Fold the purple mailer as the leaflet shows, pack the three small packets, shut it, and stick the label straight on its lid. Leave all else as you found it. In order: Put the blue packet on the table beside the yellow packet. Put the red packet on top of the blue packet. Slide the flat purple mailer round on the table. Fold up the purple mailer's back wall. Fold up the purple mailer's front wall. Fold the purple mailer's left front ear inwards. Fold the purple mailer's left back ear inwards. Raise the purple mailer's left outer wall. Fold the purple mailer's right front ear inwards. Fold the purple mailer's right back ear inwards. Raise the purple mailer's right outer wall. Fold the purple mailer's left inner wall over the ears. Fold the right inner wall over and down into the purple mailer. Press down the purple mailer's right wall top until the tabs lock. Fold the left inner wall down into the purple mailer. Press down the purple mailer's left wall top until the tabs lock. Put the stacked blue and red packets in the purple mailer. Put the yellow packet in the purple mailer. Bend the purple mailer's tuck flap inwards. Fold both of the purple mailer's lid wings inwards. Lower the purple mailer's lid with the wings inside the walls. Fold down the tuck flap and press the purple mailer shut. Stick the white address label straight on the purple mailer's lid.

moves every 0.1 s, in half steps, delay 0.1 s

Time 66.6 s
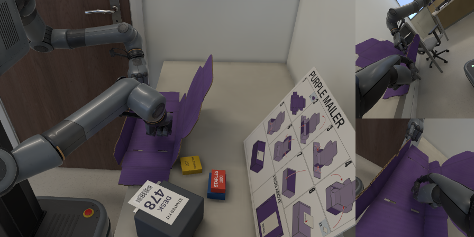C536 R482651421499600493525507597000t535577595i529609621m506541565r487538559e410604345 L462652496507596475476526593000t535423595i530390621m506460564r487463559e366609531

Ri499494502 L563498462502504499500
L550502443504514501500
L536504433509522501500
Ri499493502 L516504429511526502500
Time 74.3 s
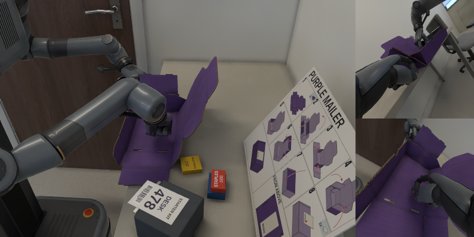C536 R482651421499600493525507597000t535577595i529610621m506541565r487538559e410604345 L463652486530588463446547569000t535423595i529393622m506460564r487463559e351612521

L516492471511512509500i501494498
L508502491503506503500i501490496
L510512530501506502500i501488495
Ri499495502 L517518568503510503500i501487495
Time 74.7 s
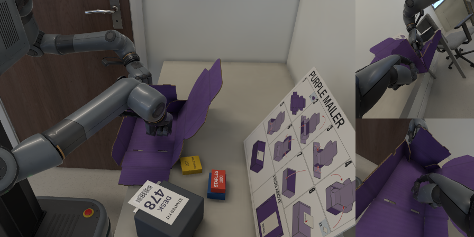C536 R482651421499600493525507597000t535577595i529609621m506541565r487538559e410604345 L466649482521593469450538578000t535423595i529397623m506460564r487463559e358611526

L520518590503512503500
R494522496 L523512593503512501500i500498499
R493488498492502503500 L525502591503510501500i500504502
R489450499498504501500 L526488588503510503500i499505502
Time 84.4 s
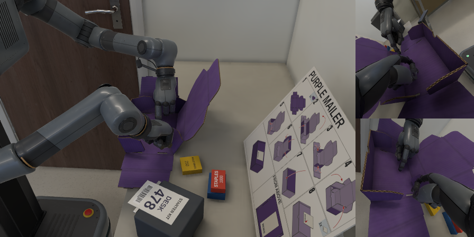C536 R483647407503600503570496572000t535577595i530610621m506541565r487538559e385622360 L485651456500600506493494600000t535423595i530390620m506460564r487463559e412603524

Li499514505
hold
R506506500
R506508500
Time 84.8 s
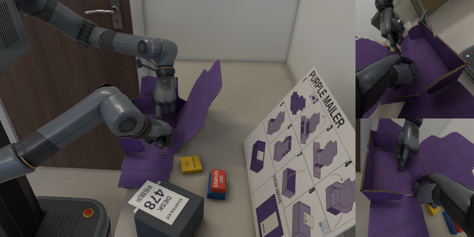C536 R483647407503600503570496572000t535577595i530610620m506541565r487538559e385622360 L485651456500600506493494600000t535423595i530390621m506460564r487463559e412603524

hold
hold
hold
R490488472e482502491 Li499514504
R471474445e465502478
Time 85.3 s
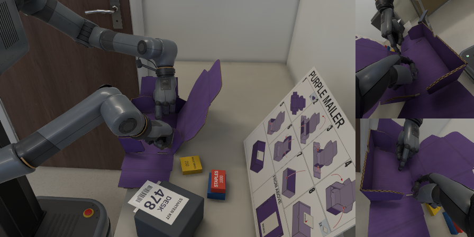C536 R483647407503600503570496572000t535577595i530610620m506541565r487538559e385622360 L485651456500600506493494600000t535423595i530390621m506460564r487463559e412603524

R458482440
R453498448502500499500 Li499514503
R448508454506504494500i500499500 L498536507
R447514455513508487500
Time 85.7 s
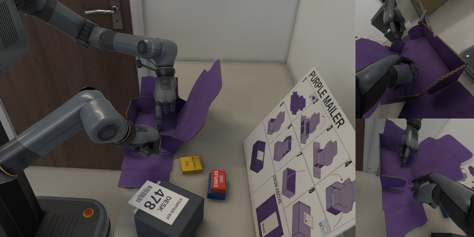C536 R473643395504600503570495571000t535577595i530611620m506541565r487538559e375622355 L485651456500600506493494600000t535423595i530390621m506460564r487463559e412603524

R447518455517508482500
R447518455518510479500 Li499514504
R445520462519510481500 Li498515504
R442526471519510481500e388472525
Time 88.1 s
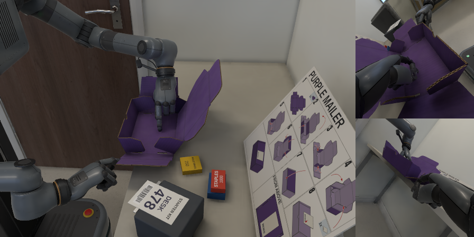C536 R451660390550579535565439546000t535577595i529607621m506541565r487538559e328614359 L485651456500600506493494600000t535423595i529390621m506460564r487463559e412603524

R534456533482480523500e559526493
R534470537482478521500e569526491
R529482536484480516500i500504499
R521494525491488510500i501505498
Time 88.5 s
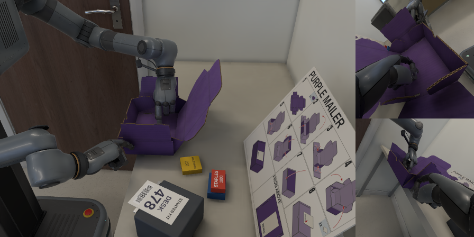C536 R457650397531590530565457563000t535577595i529607621m506541565r487538559e341619357 L485651456500600506493494600000t535423595i529390621m506460564r487463559e412603524

R510502505496494506500i501507498 Li499513503
R505512466499494503500
R505516427499492503500i501509497
R501514404497490503500i501507497
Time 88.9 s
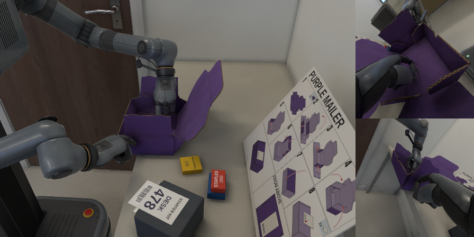C536 R459649396526593528562462569000t535577595i529609621m506541565r487538559e346619353 L485651456500600506493494600000t535423595i530390620m506460564r487463559e412603524

R500504401499490503500i500502499e504478450
R500484407499492503500i500497501e506480456 Li498515504
R504464418497492503500e512480456
R512442435497490503500i500497501e526480457 Li498516505
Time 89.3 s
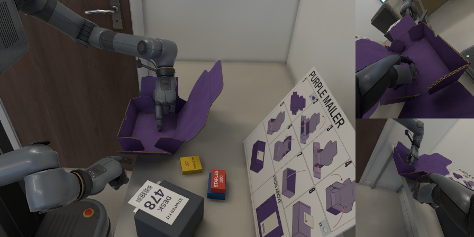C536 R458649375522593528558464573000t535577595i530613620m506541565r487538559e347615341 L485651456500600506493494600000t535423595i530390620m506460564r487463559e412603524

R524426452497490503500 Li498515505
R536420471497490503500i500499500 Li498516505
R545422483499492503500 Li498515505
R533454493499496503500
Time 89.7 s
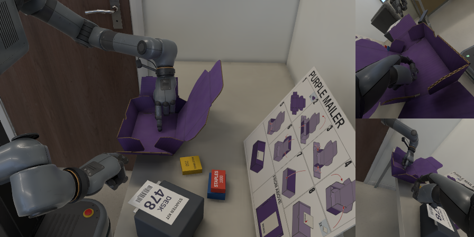C536 R461633364519594527552466578000t535577595i530610621m506541565r487538559e355610332 L485651456500600506493494600000t535423595i529390621m506460564r487463559e412603524

R515488499
Li499514504
Li499513504
hold
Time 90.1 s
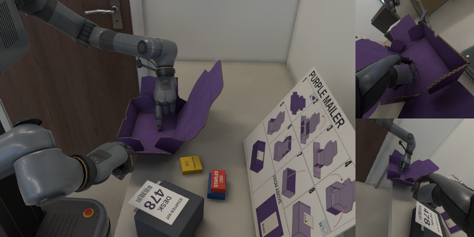C536 R464626363518595527551467580000t535577595i530610620m506541565r487538559e361609329 L485651456500600506493494600000t535423595i530390621m506460564r487463559e412603524

Rt500493507i500500501m500499504r500499501
Rt497473522i500498502m500500523r501497514 Li499513503
Rt490439531i500497503m500526552r500510545
Rt487428522i500496502m500559554r497547560
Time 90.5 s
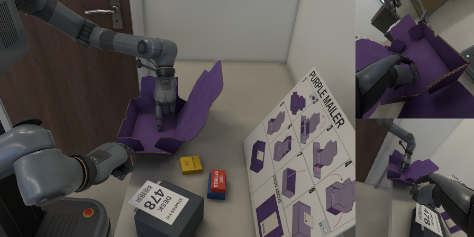C536 R464626363518594527551467579000t534563609i529610622m506538579r487535568e360609329 L485651456500600506493494600000t535423595i530390621m506460564r487463559e412603524

Rt485437506m500558534r495564546 Li499514504
Rt490462496m500538509r495559517
Rm500520499
Rr499514498
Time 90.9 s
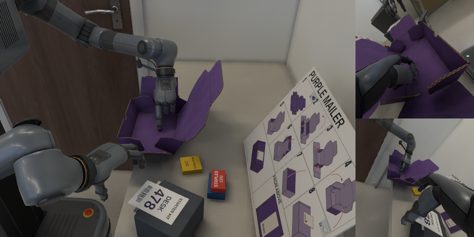C536 R464626363518594527551467579093t518492623i529603624m506598625r483599623e360609329 L485651456500600506493494600000t535423595i530390620m506460564r487463559e412603524

Rt499497499
R510502503501498502500t499502500i500499500m500496500r500498500 L496528508
R526496527495490504500t499508501i499493500m500489500r501490500 L492494509511492501500i499515504
R545488552489480506500t500510501i499490500m500487500r501489500 L487454513504486499500
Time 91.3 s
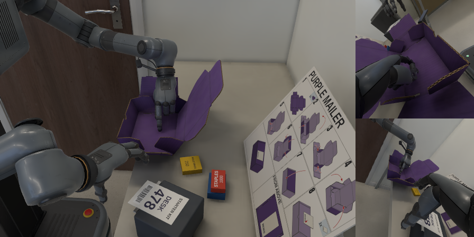C536 R465626364517595527550468580096t517489622i529601625m506604624r482604621e361609329 L485651456499600507492493599000t535423595i529391621m506460564r487463559e412603524

R549480564488476508500t500513501i499491499m500488500r501490499 L487418517496484495500i499506502
R546478567490476508500t500513500i499491499m500487500r501489500 L485406524490486495500i501492498e470490531
R543480564489476506500t500513500i499489500m500488500r501489500 L486420545486486496500i501489497
R545482563489476506500t500514500i499487500m500488500r501488500 L490440569486484496500i501490497
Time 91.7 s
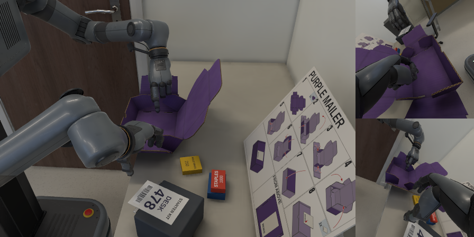C536 R476622378507597521536478591067t517505623i527589625m506587624r484590621e381606327 L482634460502600500481500598000t535423595i529399623m506460564r487463559e407602531

R547484564489476506500t500513500i499488500m500488500r501488500 L492462589484484497500i501494498
R544486567489478506500t500502500i500499500m500500501r501493500 L492482602484486497500
R537496570489478506500t500505500i500498500m500499500r501493500 L493490604484486497500
R531506572489476506500t500501500i500496500m500497500r500497500 L493490604484486497500i500499500
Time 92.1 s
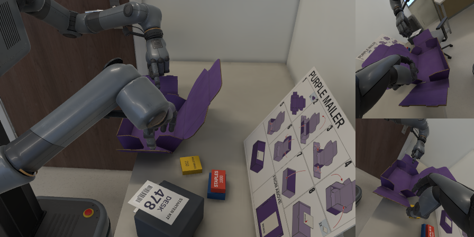C536 R486619392498599513519487597046t517516624i526578625m506578625r485577621e402601333 L480627480505599489470512594000t535423595i529391621m506460564r487463559e393599539

R525516572490476508500t500503500r500497500 L492492602484486497500e446502508
R519520569490478508500t500501500i500499500m500499500 L494492595486486496500
R510514543492488503500t500505500i500498500m500499500 L497496558
R503506514497496499500t500501500i500499500m500499500 L498500520497498499500
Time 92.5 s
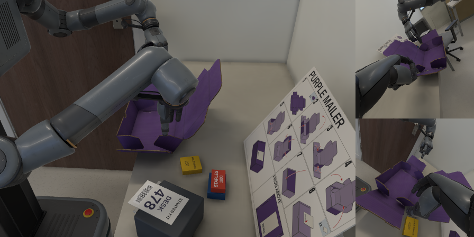C536 R491622407491600504503496600040t517518624i526574625m506575625r485574621e418595344 L479624500510597478461524589000t535423595i530390621m506460564r487463559e381599542

Rt500502500i500498500
hold
hold
hold
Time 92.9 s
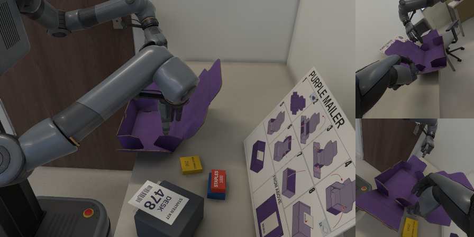C536 R491623407492600503502497600036t517520624i526573625m506573625r485574621e419595345 L479624501510597478461525589000t535423595i530390621m506460564r487463559e380599542

R498498501 L500500500
R496496501 L496498499
R496498501
hold
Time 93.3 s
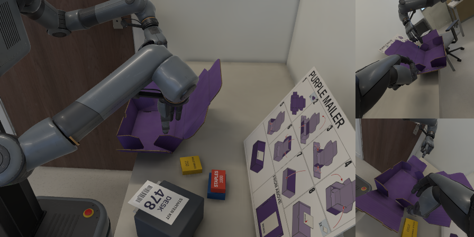C536 R490622408492600504502497600036t517521624i526573625m506573625r485574621e419595345 L478624501510597478461525589000t535423595i530390621m506460564r487463559e380599542

hold
R501500502
Lt500504505m500500503
Lt498521519i500502501m500501517r500503509
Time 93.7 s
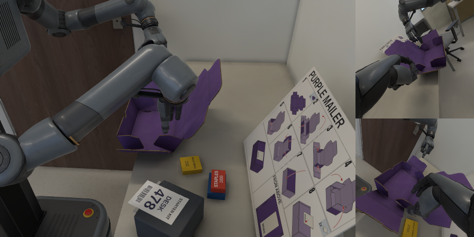C536 R490622408492600504502497600036t517521624i526573625m506573625r485574621e419595345 L478624501510597478461525589000t535423595i530390621m506460564r487463559e380599542

R499500498 L499500498t492554531i500503502m500480548r500496537
Lt485576523i499506503m500451555r498465559
Lt485569509i500504502m500439541r495438551
Lt488541498i500501501m500456514r495436524
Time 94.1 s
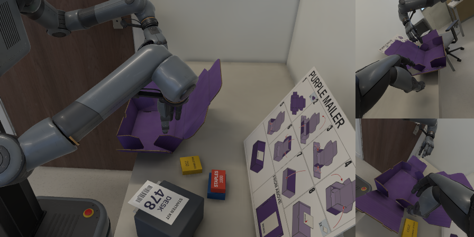C536 R490622408492600504502497600036t517521624i526573625m506573625r485574621e419595345 L478624501510597478461525589053t526483626i529394623m506432619r487449610e380599542

Lt494519496m500480501
Lm500487499r498482498
hold
Lt499500500i500501500m500498499r500499500
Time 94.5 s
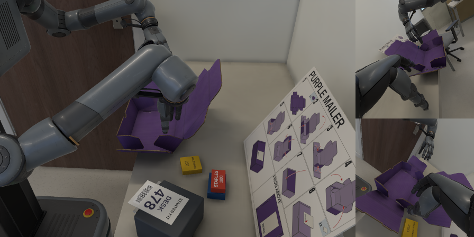C536 R490622408492600504502497600036t517521624i526573625m506573625r485574621e419595345 L478624501510597478461525589096t517512622i529394623m506396625r482395621e380599542

R501514508501500502500 L499506511t500494501i499506501m500509499r501507500
R503536522502500506500r500499500 L498512530500498500500t500489501i499511501m500511499r501511500
R503550522t500504500i500495500m500495500r500495500 L496524533t500490501i499515501m500512500r501511499
R498554513t500505500r500495500 L498540518t500488500i499513500m500513500r501511500
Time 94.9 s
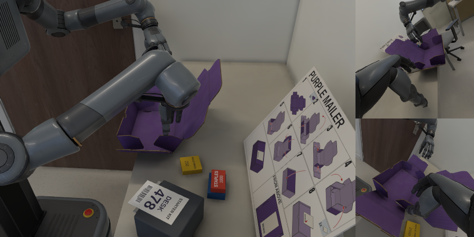C536 R490627411489599504502496600036t517521624i526572625m506573625r485573621e419596347 L478626505510597478460525588084t517504623i528403625m506404624r483402621e379599542

R493550504i500495500m500495500r500495500 L497548503500498500500t500497500i500501500m500501500
R494544500500500500500t500504500i500496500m500495500r500495500 L497548497t500489500i500503500m500503500r501508500
R496534499i500498500m500499500 L498548494t500496500i500504500m500503500r500502500
R498524501t501511498i500494499m500497499r500495500 L500550494500498500500t500495500r500503500
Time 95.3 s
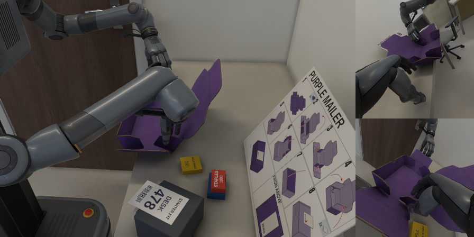C536 R489638412489599504502496600024t517526624i525566625m506566625r486567621e418599349 L477636506510597478459525588068t517494624i527410625m506410624r484413621e377601540

R499514503t500504500i500495500m500495500r500495500 L500536494t500495500m500502500
Rt500503500r500494500 L499514498t500485499i499507500m500504500
Rt499501501i500496501m500496501r501494500 Lt500496500i500503500m500502500
R499498498t499503500i500495500m500495500r501494500 Lt500504500i500499500m500501500
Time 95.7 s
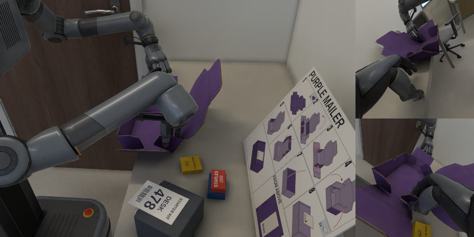C536 R489641412489599504502496600014t517531623i525561625m506562625r486560621e417600349 L478643505511597477458525587051t517484623i527418625m506415624r484414621e377603539

Rt500504500i499494500m500495500r501494500 L500500500
Rt500505500i499493500m500494500r501494500
Ri499494500m500494500r500499499
Rt500501500i500497500m500497500r500498499
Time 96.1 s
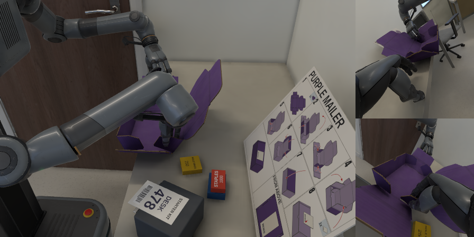C536 R489640412489599504502496600003t517535624i524554625m506556625r487554622e417600349 L478643505511597478458525588059t517491624i527415625m506416624r484414621e377603539

Rt501509497i500494497m500498498r500497499
Rt502519493i499490495m500496497r500497499
Rt503525489i499487493m500495496r500496498
Rt503523490
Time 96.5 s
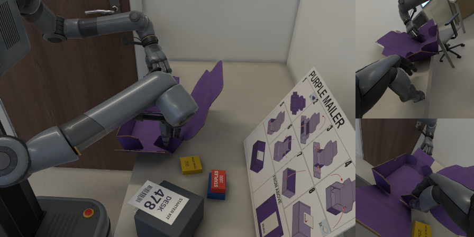C536 R489641412489599504502496600000t517538623i524552625m506553624r487553621e417600349 L478643505511597478458525588059t517491624i527415625m506415624r484414621e377603539

Rt503523490i499485493m500494497 Le501484515
Ri499484493 Le502460535
Le504444543
L498500501e506440542
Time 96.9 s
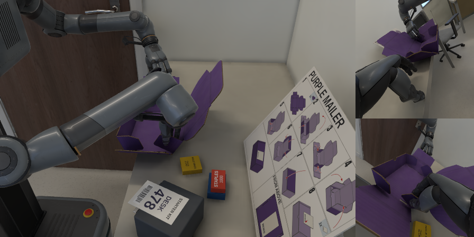C536 R489641412489599504502496600000t517539623i524553624m506553624r487552620e417600349 L478643505511597478459525588059t517491624i527415625m506415624r484414621e377599542

Le509438539
Le514440533
Le516440528
R500502500 L499500492500500500500e513456519
